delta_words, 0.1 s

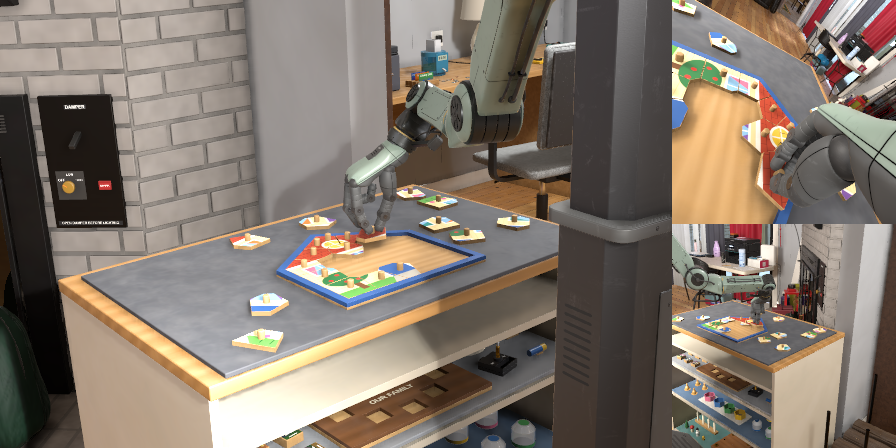R 46 561 1707, 0 100 0, -99 0 -15, 3, tips 20 44 149, 30 66 150, 8 67 150, -13 48 76. Base. Camera 615, -1 31 95, 100 5 0

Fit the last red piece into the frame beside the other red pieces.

R right 1 down 4 ccw 1 close 3t500502500i501500499m500500499r500500500 B500500500
